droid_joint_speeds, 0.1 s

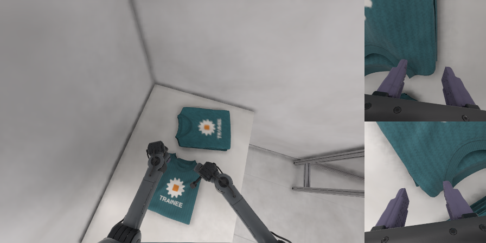R joints -16 14 -30 96 -16 -71 82, 261 -107 81, 4 5 -100, 56 82 7, 60. L joints -8 -8 -16 82 27 -77 -46, 345 110 81, -4 -6 -100, 56 82 -7, 60. Torso joints 697. Base. Head 0 69. Camera 216 0 1004, 36 0 -93, 0 -100 0

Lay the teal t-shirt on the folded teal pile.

[0.06, 0.13, -0.14, -0.11, -0.12, 0.21, -0.21, 0.36, -0.05, -0.17, 0.28, -0.08, 0.02, 0.20, 0.14, 0.36, 0.000, 0.000, 0.000, 0.00, 0.00, 0.00]
